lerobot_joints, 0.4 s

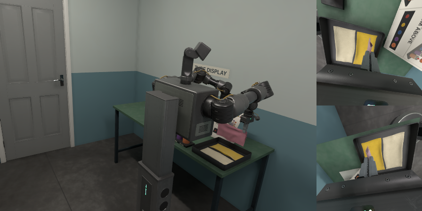R joints 103 2 -123 67 -65 25 66, 617 -91 1026, -1 0 -100, -100 -1 1, 3. L joints 103 6 -121 71 -66 22 67, 615 119 1026, 0 0 -100, 100 2 0, 2. Torso joints 829. Base. Camera -806 -884 1636, 58 76 -30, 81 -59 7
{"right_j1.pos": 102.9, "right_j2.pos": 1.6, "right_j3.pos": -122.5, "right_j4.pos": 66.5, "right_j5.pos": -64.9, "right_j6.pos": 24.9, "right_j7.pos": 66.0, "right_grip.pos": 2, "left_j1.pos": 102.9, "left_j2.pos": 6.3, "left_j3.pos": -120.8, "left_j4.pos": 70.7, "left_j5.pos": -65.9, "left_j6.pos": 21.7, "left_j7.pos": 66.6, "left_grip.pos": 2, "t1.pos": 828.7, "forward.pos": 0.0, "left.pos": 0.0, "turn_left.pos": 0.0}

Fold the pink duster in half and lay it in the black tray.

{"right_j1.pos": 96.9, "right_j2.pos": -6.4, "right_j3.pos": -131.0, "right_j4.pos": 45.0, "right_j5.pos": -62.7, "right_j6.pos": 33.8, "right_j7.pos": 56.6, "right_grip.pos": 2, "left_j1.pos": 97.5, "left_j2.pos": -1.1, "left_j3.pos": -127.6, "left_j4.pos": 50.5, "left_j5.pos": -63.9, "left_j6.pos": 29.0, "left_j7.pos": 56.7, "left_grip.pos": 1, "t1.pos": 828.7, "forward.pos": 0.0, "left.pos": 0.0, "turn_left.pos": 0.0}
